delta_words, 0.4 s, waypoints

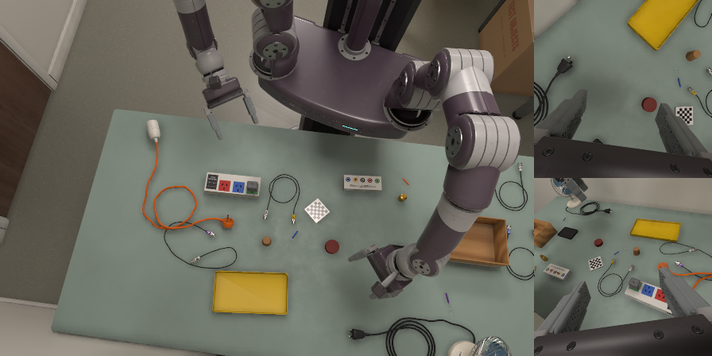R -80 893 438, 37 58 -73, -90 2 -44, 94. L 254 974 55, -37 92 -12, -47 -7 88, 94. Base. Camera 1175, 0 95 31, 100 0 0

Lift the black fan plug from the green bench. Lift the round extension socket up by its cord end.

R right 1 tipaway 0 L right 0 tipaway 0 B541540577
